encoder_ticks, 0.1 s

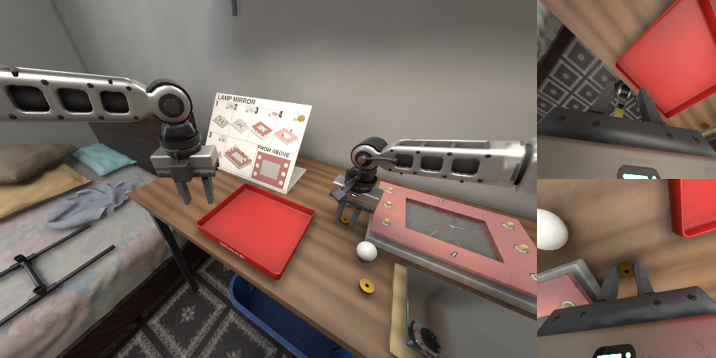R joints 98 35 -111 87 -82 74 -98, 498 -175 786, 0 1 -100, 53 85 1, 27. L joints 122 46 -117 108 110 -81 63, 420 200 901, 0 0 -100, 13 -99 0, 42. Torso joints 287. Base. Head 6 36. Camera 127 9 1176, 81 8 -58, 10 -100 0
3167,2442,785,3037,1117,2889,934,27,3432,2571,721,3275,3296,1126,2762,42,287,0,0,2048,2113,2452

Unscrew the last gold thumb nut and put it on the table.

3167,2442,785,3037,1117,2889,934,39,3431,2571,721,3275,3296,1126,2762,82,287,0,0,2048,2113,2452
